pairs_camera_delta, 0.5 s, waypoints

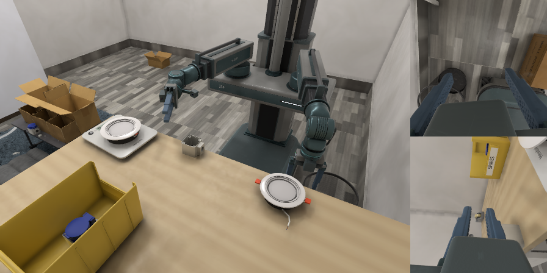R -126 -69 780, -4 65 -76, 1 76 65, 22. L 333 164 841, 1 79 61, -96 -15 21, 80. Camera 1262, -1 -79 -61

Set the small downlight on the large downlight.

R: position x=+183 y=+44 z=-61 rotation rx=-0.3 ry=-11.5 rz=-9.1 | L: position x=+0 y=+0 z=+0
